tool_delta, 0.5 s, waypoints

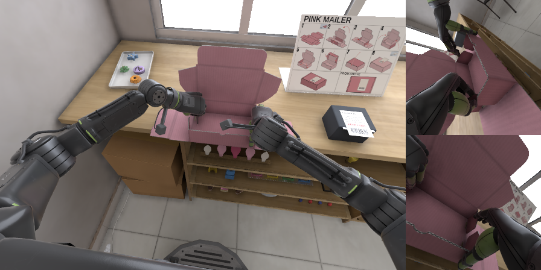R 174 508 418, 8 96 25, 21 -26 94, 96, tips 15 -13 123, 21 106 124, 3 107 125, -12 107 122, -27 101 104. L -22 527 499, 7 87 49, -100 6 4, 0, tips 13 -42 123, 16 -53 126, 6 -45 63, -10 -43 56, -22 -41 51. Base. Head 8 53. Camera 1370, 0 79 61, 100 0 0

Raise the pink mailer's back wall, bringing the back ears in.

R500498515506500499500t500501500i500500500m503497503r500500499l499503498 L499500501500500501501t501501500i500499500m500500500r500500500l501501501 B500500500 E500499
